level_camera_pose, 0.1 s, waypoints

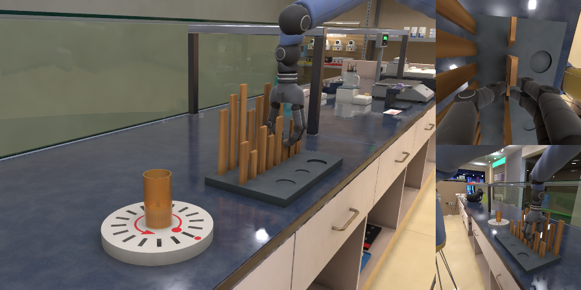R 218 330 1199, 3 100 -4, 81 -5 -59, 3, tips 0 -14 176, 15 12 178, -15 12 178. Base. Camera 423, 0 28 96, 100 -2 0
R554582550503600496581495441003t500500500i500500500m500500500 B500500500

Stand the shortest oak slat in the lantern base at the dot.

R555575549503600497581496441000t500510496i500493497m500493497
